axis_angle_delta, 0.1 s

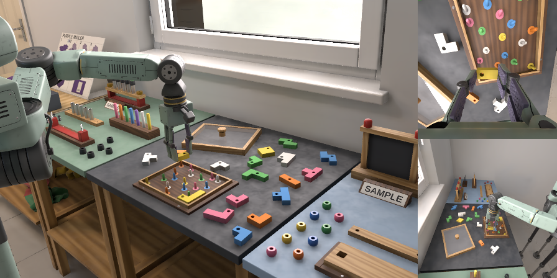R 674 29 72, 0 0 -100, -98 22 0, 42. Base. Camera -33 -834 590, 63 66 -40, 70 -71 -8

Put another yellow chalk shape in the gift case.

position: -2.4 0.4 0.0; rotation: -0.02 0.00 1.00 21.9; gripper: 3.6
base: 0.0 0.0 0.0
